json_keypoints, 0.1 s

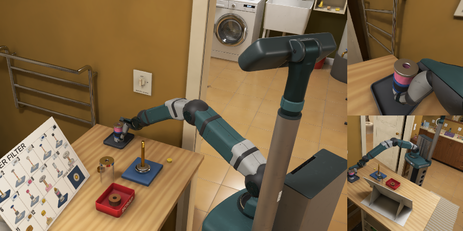R 858 9 24, 30 41 -86, 81 -59 0, 40, tips 15 18 124, 22 74 125, 4 74 125. Base. Camera -398 858 1020, 62 -60 -50, -67 -74 5
{"arm": {"points": [821.4, -41.1, 127.2, 833.3, 26.2, 24.2, 881.8, -9.1, 24.2], "thumb": [15.0, 18.5, 124.5], "index": [21.6, 73.5, 125.3], "middle": [4.2, 73.5, 125.3]}, "base": [0.0, 0.0, 0.000]}

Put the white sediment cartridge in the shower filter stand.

{"arm": {"points": [819.6, -40.3, 148.1, 837.5, 22.7, 45.0, 874.1, -4.0, 45.0], "thumb": [16.3, 36.9, 121.1], "index": [21.0, 61.0, 122.4], "middle": [4.2, 67.3, 124.0]}}
